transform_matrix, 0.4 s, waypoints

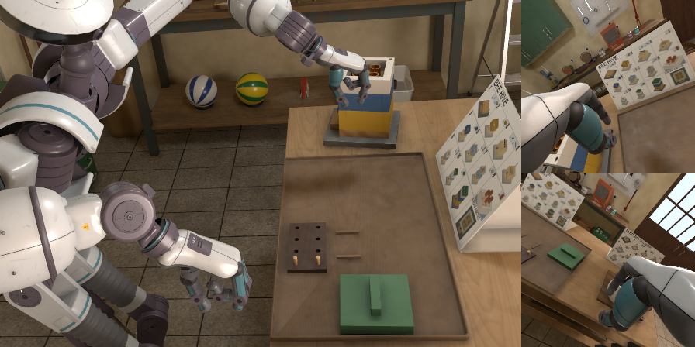R 396 -499 281, -1 0 -100, 99 -13 -1, 21, tips 21 29 153, 23 86 155, 9 55 93. L 741 226 251, 10 3 -99, -99 -11 -11, 10, tips 21 -37 153, 23 -79 155, 9 -54 92. Base. Camera 516 -1236 1054, -3 82 -57, 99 -4 -10
right matrix: 0.127 0.992 -0.009 0.396 0.992 -0.127 -0.004 -0.499 -0.005 -0.009 -1.000 0.281; gripper: 0.021; thumb: 0.021 0.029 0.153; index: 0.023 0.086 0.155; middle: 0.009 0.055 0.093
left matrix: 0.112 -0.988 0.105 0.741 -0.993 -0.110 0.032 0.226 -0.020 -0.108 -0.994 0.251; gripper: 0.010; thumb: 0.021 -0.037 0.153; index: 0.023 -0.079 0.155; middle: 0.009 -0.054 0.092
base: 0.000 0.000 0.000

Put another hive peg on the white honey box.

right matrix: 0.127 0.992 -0.008 0.396 0.992 -0.127 -0.004 -0.499 -0.005 -0.008 -1.000 0.281
left matrix: -0.295 -0.954 0.058 0.691 -0.955 0.295 -0.005 0.096 -0.013 -0.057 -0.998 0.212; thumb: 0.021 -0.037 0.154; middle: 0.009 -0.055 0.092
